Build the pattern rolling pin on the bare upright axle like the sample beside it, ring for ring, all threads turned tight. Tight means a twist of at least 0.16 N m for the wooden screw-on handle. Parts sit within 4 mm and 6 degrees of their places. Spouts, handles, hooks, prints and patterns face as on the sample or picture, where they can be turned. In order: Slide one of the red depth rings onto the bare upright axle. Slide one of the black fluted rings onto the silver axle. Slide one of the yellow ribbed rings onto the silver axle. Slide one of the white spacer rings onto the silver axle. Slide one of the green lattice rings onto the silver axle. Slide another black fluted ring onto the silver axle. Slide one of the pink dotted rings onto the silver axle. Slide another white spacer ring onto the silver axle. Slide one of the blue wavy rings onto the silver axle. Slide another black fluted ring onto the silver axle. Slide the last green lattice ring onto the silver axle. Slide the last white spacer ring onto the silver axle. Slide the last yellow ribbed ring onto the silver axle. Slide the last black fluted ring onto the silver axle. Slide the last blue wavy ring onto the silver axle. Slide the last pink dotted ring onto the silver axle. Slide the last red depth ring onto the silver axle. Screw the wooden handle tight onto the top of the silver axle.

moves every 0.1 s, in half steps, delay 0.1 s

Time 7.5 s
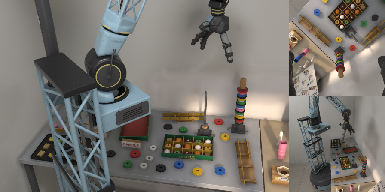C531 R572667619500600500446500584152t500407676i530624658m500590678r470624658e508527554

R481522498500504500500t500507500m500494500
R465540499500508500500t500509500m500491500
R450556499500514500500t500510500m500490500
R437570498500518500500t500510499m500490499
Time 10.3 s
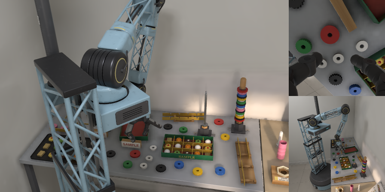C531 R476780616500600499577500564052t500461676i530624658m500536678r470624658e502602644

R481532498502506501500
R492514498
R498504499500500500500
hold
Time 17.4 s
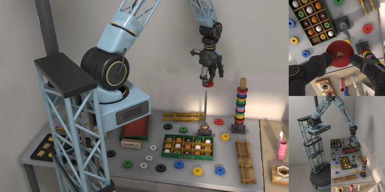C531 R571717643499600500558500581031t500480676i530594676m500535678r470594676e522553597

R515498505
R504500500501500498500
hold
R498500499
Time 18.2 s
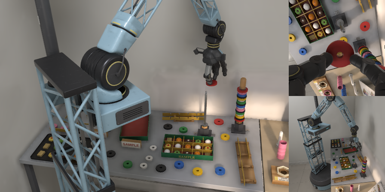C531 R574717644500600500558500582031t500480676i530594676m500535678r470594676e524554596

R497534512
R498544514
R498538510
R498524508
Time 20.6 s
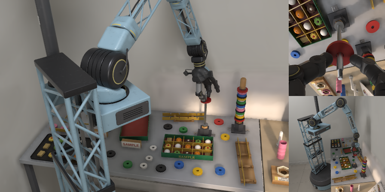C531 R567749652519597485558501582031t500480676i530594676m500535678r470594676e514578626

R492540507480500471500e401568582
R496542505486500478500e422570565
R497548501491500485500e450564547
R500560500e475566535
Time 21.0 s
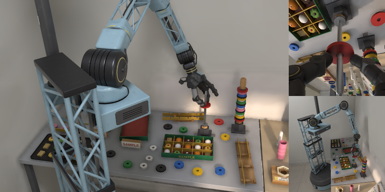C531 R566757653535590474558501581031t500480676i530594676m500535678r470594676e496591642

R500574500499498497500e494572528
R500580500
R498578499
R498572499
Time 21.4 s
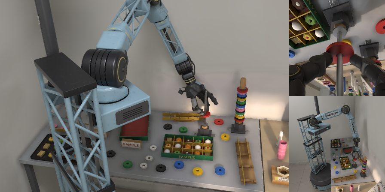C531 R566773653537589473558501582031t500480676i530594676m500535678r470594676e494606649

R501566498
R500550500
R500530500
R500512500
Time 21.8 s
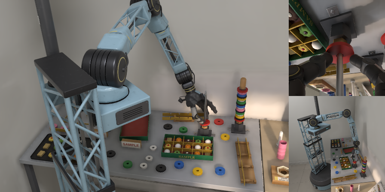C531 R566786653537589473558501582031t500480676i530594676m500535678r470594676e494619651

hold
hold
R502500501i500501500r500501500
R503498503t500500499i500508496m500492498r500508496
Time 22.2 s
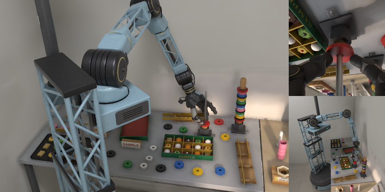C531 R566787653537589474558500582031t500480676i530594676m500535678r470594676e494621652

R504496506t500488500i500517491m500499499r500517491
R502494505t500491500i500522487m500493500r500527483
R492492507t500489500i500520487m500499501
R477490512t500490500i500515489m500503501r500514489
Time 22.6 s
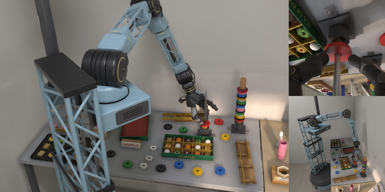C531 R567786654537589474558500582035t500472676i530613666m500531678r470616664e495620652

R450488519500498500500
R426486523501496503500i500504496
R406486523501494503500i500503497
R396488520503492503500
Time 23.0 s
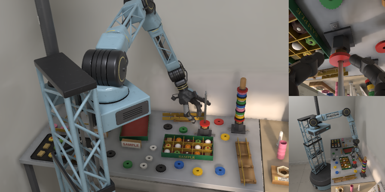C531 R554783658537590475556500583047t500464676i530622659m500534679r470624657e487617653

R391490518504490506500i500504496
R391490518503488508500
R390494513503488508500
R390496513503486508500i500503497
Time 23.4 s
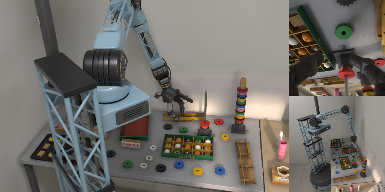C531 R530781662535592480549500587048t500463676i530622660m500534679r470625657e471610655

R390496514503486508500
R390498514503486508500
R391498512504484511500i500503497
R389498511504484511500
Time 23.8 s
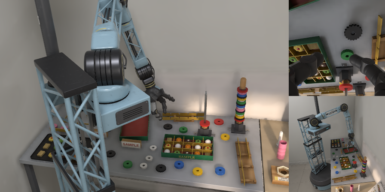C531 R506780666531594487539500592048t500463676i530621660m500534679r470625657e456606655

R389500511504484511500
R389500511502482510500i500503497
R389500511502482510500
R392502510503484512500i500503497
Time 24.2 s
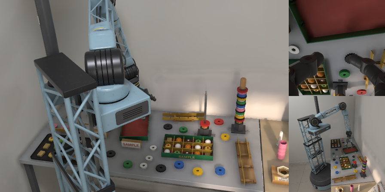C531 R481780668526596493526500597048t500463676i530619662m500534679r470625657e443602653

R392502510503484512500i500503497
R390504509501482512500i500503497
R388504508501482512500i500507494
R389504511501484512500
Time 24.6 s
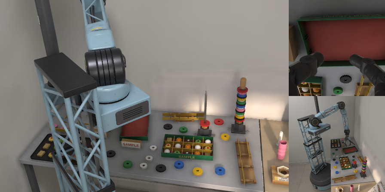C531 R457781670518598497513500599048t500463676i530617663m500534679r470625657e434600651

R391504512501484512500
R392506510499484511500i500503497
R391508507500484509500
R390510509500486509500
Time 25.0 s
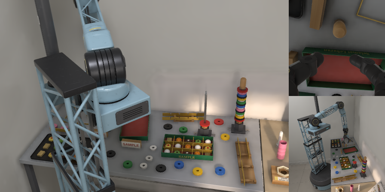C531 R433782673511599499501500600048t500463676i530624657m500534679r470625657e426600649

R391510507500486509500
R392512510499486511500e480518500
R390516509500488509500e479526502
R394518511500490509500e472528498
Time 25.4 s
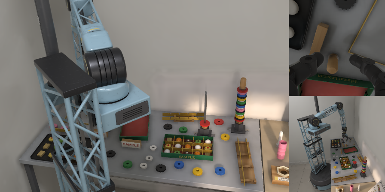C531 R412785674506600500491500600048t500463676i530625657m500534679r470625657e418603648

R402520508499490506500e470530497
R415524507500492504500e472534498
R442520506500496504500e478528499
R468516503e488522501
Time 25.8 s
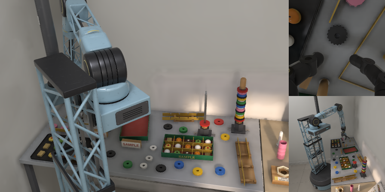C531 R388790676501600500483500599048t500463676i530625657m500534679r470625657e411610647

R486508502501498503500e497508501
hold
hold
hold
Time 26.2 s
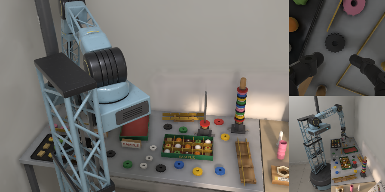C531 R385792677500600500482500598048t500463676i530625657m500534679r470625657e410613647

hold
R501508498t500502500m500497500
R499518497t500501500m500497499
R494534495502500501500t500504499i500497502m500493498r500497502
R489546495504500500500t500502500i500501500m500498500r500500499
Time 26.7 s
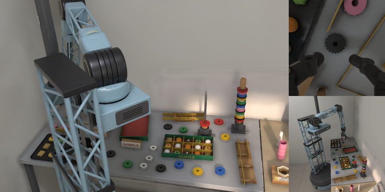C531 R385794676500600500482500598045t500464676i530625657m500533678r470625657e409615648

R492548494t500501500m500499500r500501499
R497540497t500504499i500499501m500496499r500499501
R501530498t500501500i500501500m500499500r500501500
R502518501t500504500m500496500
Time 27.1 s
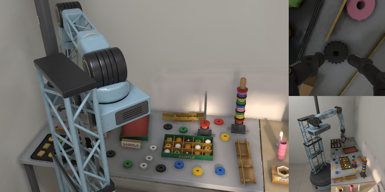C531 R384802676500600501482499598041t500466676i530624657m500530678r470624657e405624647

R500508500t500504501m500497501
hold
Rt500505500m500496500
Rt500506500m500495500
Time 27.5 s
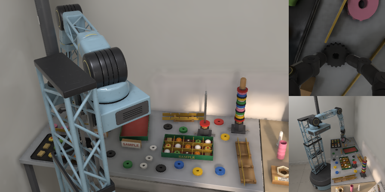C531 R384806676500600501482499598036t500468676i530625657m500527678r470625657e405626647

Rt500507500m500494500
hold
Rt500507499m500499499
Rt500503499
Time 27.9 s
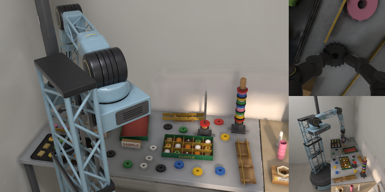C531 R384805676500600501482499598027t500474676i530625657m500525679r470625657e405625647

Rt500504499i500499501m500493498
Rt500506498i500495504m500488497r500496503
Rt500508498i500493506m500484496r500492507
R501504498t500508497i500493506r500492506
Ri500492506r500492506
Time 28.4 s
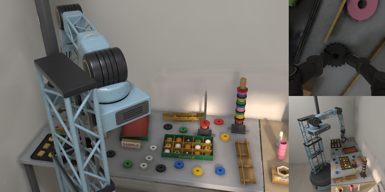C531 R384805676500600502482498598027t500475676i530620661m500526679r470620661e405626647

R501502498i500492506r500492506
R503496499i500492506r500492505
R505484498i500492505r500492505
R516468499i500492505r500492505
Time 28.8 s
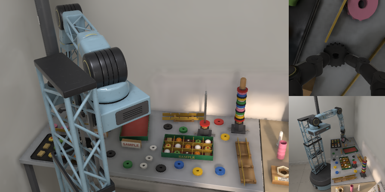C531 R384805676500600502482498598027t500475676i530611668m500525679r470610669e405625647

R525458498i500493504r500492505
R525462498i500493504r500492505
R520476496
R512488499
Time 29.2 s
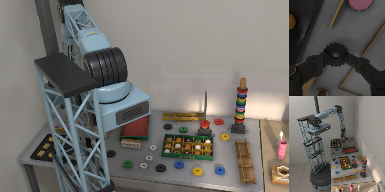C531 R388798675500600502482498598027t500475676i530603673m500525679r470601674e408617647

Ri500497501r500499500
R500500500
Ri500497501
Ri500496501r500498501
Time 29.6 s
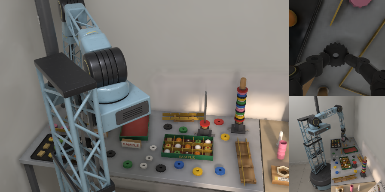C531 R390796675500600502482498598027t500475676i530598675m500525679r470598675e409616648

hold
R507494499
R516486499
R532474497
R555460495
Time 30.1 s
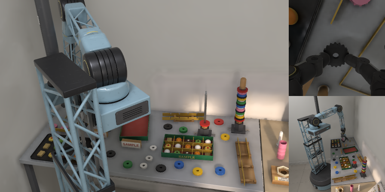C531 R390796675500600502482498598027t500475676i530594676m500525679r470596676e410615648

R576450493
R589446493
R596446491
R599448490
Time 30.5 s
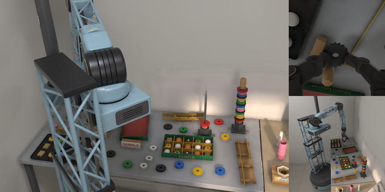C531 R404787674500600502482498598027t500475676i530594676m500525679r470596676e420603648

R601452491
R601454491497498501500
R601454491
R603456490498500499500
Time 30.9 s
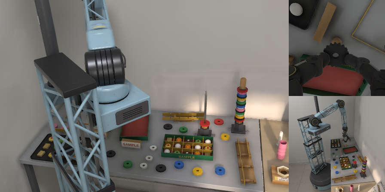C531 R428774672499600502482498598027t500475676i530594676m500525679r470596676e438592649

R603458490
R603458490498498499500
R605460491
R605460491498498499500
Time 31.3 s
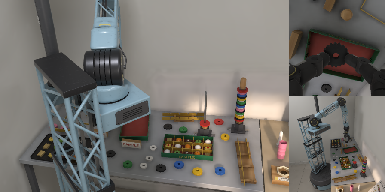C531 R447766670500600501481499598027t500475676i530594676m500525679r470596676e458582645

R603460490
R603462490
R605462491498498499500
R605462491e606476452
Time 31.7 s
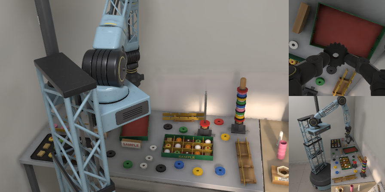C531 R473756668500600501480499598027t500475676i530594676m500525679r470596676e480575639

R605462491e606478447
R606464489e596480445
R606464489500498500500
R603466490
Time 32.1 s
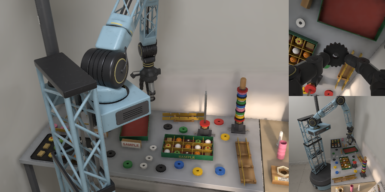C531 R496748666500600500479500598027t500475676i530594676m500525679r470596676e501570628

R605466491
R608466490
R606466489
R605466491
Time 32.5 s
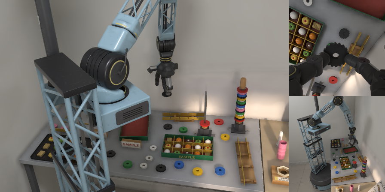C531 R519740664500600500478500597027t500475676i530594676m500525679r470596676e519567614

R605466491
R607468492
R607470492
R608470490
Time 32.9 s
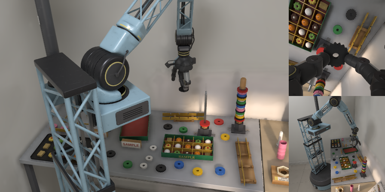C531 R543733663500600500478500597027t500475676i530594676m500525679r470596676e533566601

R601474491
R594480492
R575486495
R553494496
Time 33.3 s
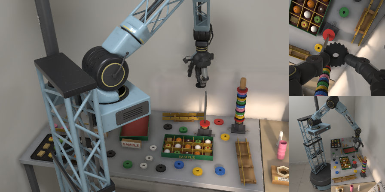C531 R565727661500600500478500597027t500475676i530594676m500525679r470596676e542569591

R528500497
hold
hold
hold
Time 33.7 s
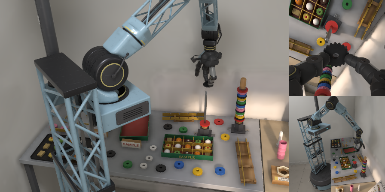C531 R572727660500600500478500597027t500475676i530594676m500525679r470596676e545571588

hold
R496502489
R489508480
R483516470501500498500
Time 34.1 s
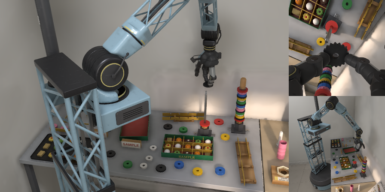C531 R572727660500600500478500597027t500475676i530594676m500525679r470596676e545570588

R485522467503502497500
R488524477
R494526489
R499528497
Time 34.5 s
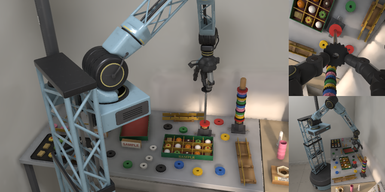C531 R569731654501600502479498598027t500475676i530594676m500525679r470596676e544569588

R500528500
R500528500
R500528500499500497500e507520514
R498528499501500489500e487508527
